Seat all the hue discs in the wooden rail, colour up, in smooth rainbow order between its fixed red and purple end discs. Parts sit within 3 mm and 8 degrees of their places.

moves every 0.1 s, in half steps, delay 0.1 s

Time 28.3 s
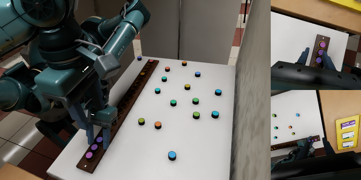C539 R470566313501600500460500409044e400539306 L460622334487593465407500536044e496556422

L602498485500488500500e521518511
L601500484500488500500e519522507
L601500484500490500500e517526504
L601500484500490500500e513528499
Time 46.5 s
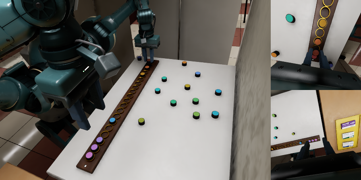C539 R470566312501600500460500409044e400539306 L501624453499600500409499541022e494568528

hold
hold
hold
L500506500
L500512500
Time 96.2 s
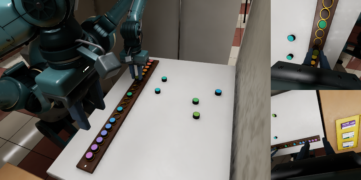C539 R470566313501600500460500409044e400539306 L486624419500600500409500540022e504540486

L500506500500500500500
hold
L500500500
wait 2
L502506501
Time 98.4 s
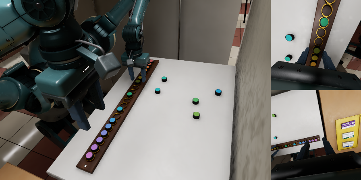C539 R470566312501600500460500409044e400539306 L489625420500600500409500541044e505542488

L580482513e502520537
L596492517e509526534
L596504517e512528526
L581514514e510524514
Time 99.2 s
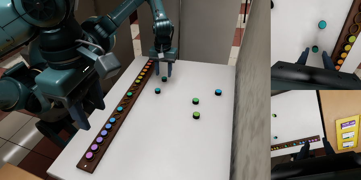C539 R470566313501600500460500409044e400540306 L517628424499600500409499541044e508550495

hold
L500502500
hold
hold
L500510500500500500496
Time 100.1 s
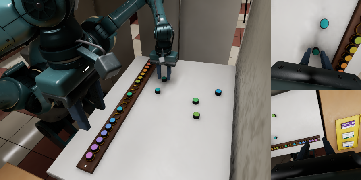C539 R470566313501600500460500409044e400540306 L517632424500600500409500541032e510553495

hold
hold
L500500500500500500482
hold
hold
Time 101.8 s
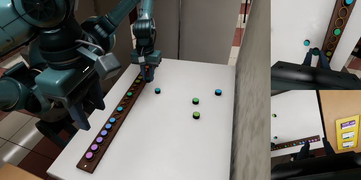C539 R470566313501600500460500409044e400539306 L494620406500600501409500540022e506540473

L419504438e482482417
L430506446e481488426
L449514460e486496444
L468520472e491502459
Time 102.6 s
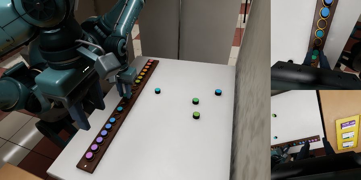C539 R470566313501600500460500409044e400540306 L474624391500600500409500540022e501538454

hold
hold
L502506501
L502512501
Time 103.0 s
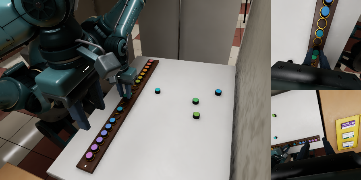C539 R470566313501600500460500409044e400540306 L474625392500600500409500540022e501538454

L500518500
L501518498
L501514498
L500510500
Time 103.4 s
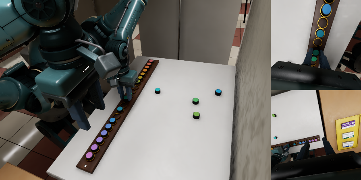C539 R470566312501600500460500409044e400540306 L475628392500600500409500540022e502539453

L500506500
hold
hold
L500502500500500500510
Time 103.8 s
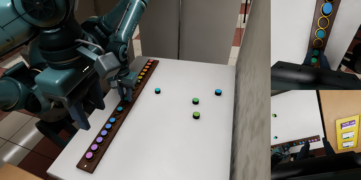C539 R470566313501600500460500409044e400540306 L475629392500600500409500540022e502540452

hold
hold
hold
L502492501500500500512
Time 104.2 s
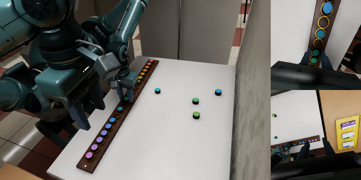C539 R470566312501600500460500409044e400540306 L475629392500600500409500540032e502540452

L504480500
L521470497
L545470493e506500523
L572480492e514508526
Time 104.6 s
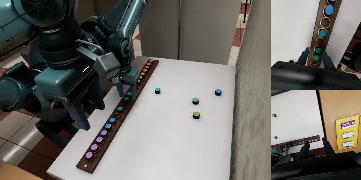C539 R470566313501600500460500409044e400540306 L480624391500600500409500540044e503539456

L595488490e523520524
L606496487e527528517
L610500488e524530511
L612500489e520530506
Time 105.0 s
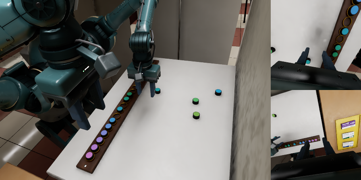C539 R470566312501600500460500409044e400539306 L501623388500600500409500540044e508545460

L611500486e518532497
L610500485e518532490
L610500485498500499500e515532484
L606504487e512532477
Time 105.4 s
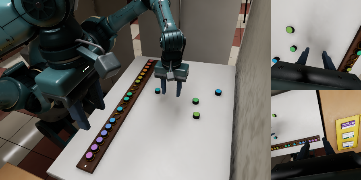C539 R470566313501600500460500409044e400539306 L525623385500600500409500540044e512552458

L593510489e510534473
L572516492e509532475
L547526494e507526481
L525526495
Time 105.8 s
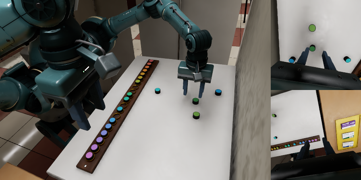C539 R470566312501600500460500409044e400539306 L541626384500600500409500541044e514559453

L509518497
L501508498
L500502500500500500500
L500500500
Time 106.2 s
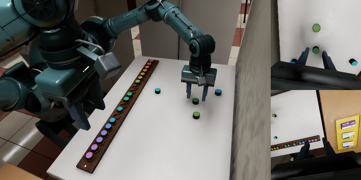C539 R470566313501600500460500409044e400539306 L543629383500600500409500541044e515560452

hold
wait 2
L500510500500500500496
L500518500500500500488
L499518502
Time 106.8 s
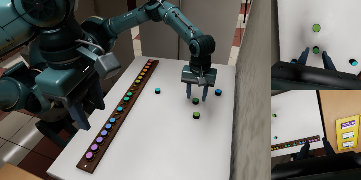C539 R470566312501600500460500409044e400539306 L542630383500600500409500541037e515561452

L500512500
L502506501
hold
L500500500500500500483
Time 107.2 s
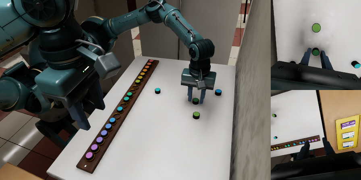C539 R470566312501600500460500409044e400539306 L543632383500600500409500541032e515562452

hold
hold
hold
L500498500
L500486500
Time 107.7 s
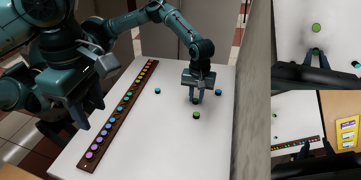C539 R470566312501600500460500409044e400539306 L542632383500600500409500541022e515562452

L497470501
L484456506
L465450513e488460523
L435458523e485450538
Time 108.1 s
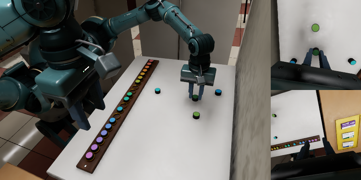C539 R470566312501600500460500409044e400540306 L540625384500600500409500541022e514557455

L408472531e486454548
L395488537e486460551
L393498536e486466543
L393500536e484468535
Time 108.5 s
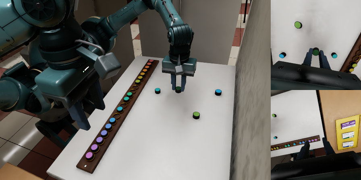C539 R470566313501600500460500409044e400539306 L521620391500600500409501540022e511547465

L395500537e483470530
L392500538e481472526
L393502536e479472518
L402504534502500501500
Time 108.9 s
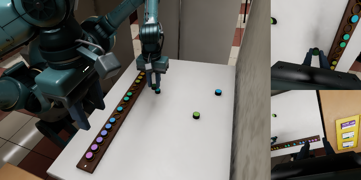C539 R470566312501600500460500409044e400540306 L498620399500600500409500540022e506541471

L417508530
L439516520
L461520513
L480518506
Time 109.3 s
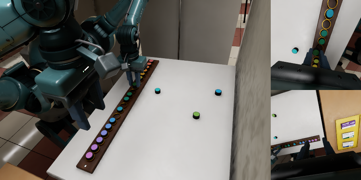C539 R470566313501600500460500409044e400539306 L482622405500600500408500540022e504538470

L493512503
L500506500
hold
hold
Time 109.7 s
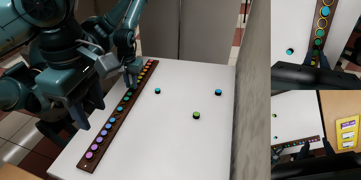C539 R470566313501600500460500409044e400539306 L480624405499600500409499540022e505539470

L500506500e496494495
L500514500e497496493
L500516500
L500516500
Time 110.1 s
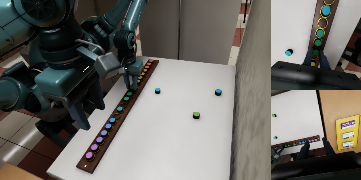C539 R470566312501600500460500409044e400539306 L480627405500600500409500540022e505539468

L500514500
L500512500
hold
L500502500
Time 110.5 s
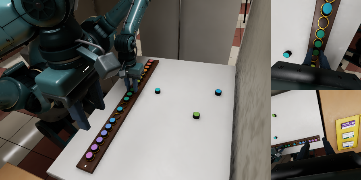C539 R470566313501600500460500409044e400539306 L480629405500600500409500540022e505539467

hold
hold
L500502500500500500510
hold
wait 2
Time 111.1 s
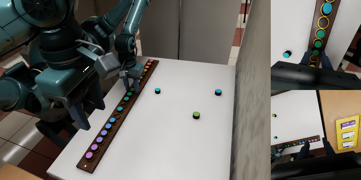C539 R470566312501600500460500409044e400539306 L480629405500600500409500541032e505539467

L500492500500500500512
L503482499
L516474498
L536472499
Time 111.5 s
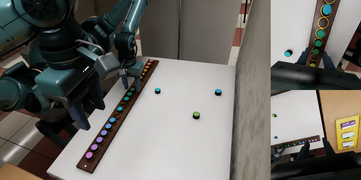C539 R470566312501600500460500409044e400539306 L482626405500600500409500540044e505539469

L560476499
L582486498e512516526
L587498499e513518520
L582508498e516522513
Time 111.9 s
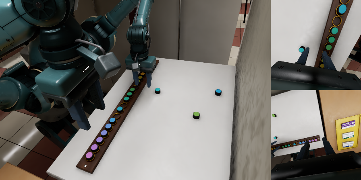C539 R470566312501600500460500409044e400539306 L497623405499600500409499540044e508542475

L563518498
L539526499
L520524499
L507516500
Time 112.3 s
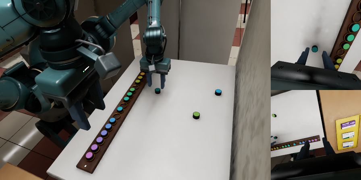C539 R470566312501600500460500409044e400539306 L507627404499600500409499541044e511547475

L502508501
L500504500
hold
hold
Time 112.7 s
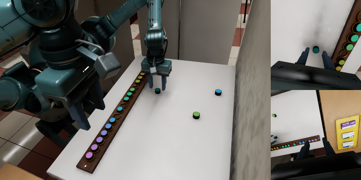C539 R470566312501600500460500409044e400539306 L507629404500600500409500541044e511547475

L498510499500500500496
L500518500500500500488
L500518500
L500512500
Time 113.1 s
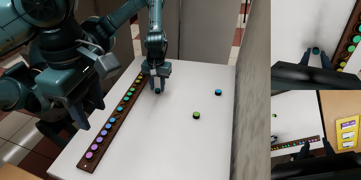C539 R470566312501600500460500409044e400539306 L507631404500600500409500541032e512549474

L500506500
hold
L500502500500500500483
hold
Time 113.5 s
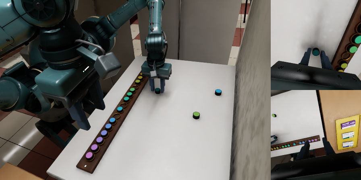C539 R470566312501600500460500409044e400539306 L507632404500600500409500541024e512549474

L500500500
hold
L500498500
L500486500
L498470499e490484505
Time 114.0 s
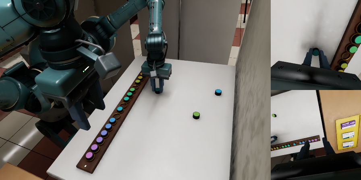C539 R470566312501600500460500409044e400539306 L507631404500600500409500541022e512549474

L485456493e483474501
L466448483
L439458465
L416474453
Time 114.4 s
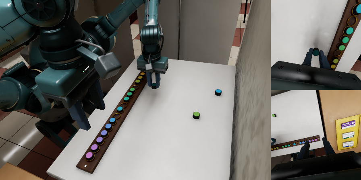C539 R470566313501600500460500409044e400540306 L500622401500600500409500540022e508543471

L403488447e476472430
L405498448e471474427
L412504453e472482429
L424508458e475490439
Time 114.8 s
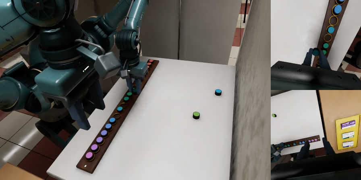C539 R470566312501600500460500409044e400539306 L480620390501600501409500540022e502538456

L442514468
L465520477
L483518489
L497512498
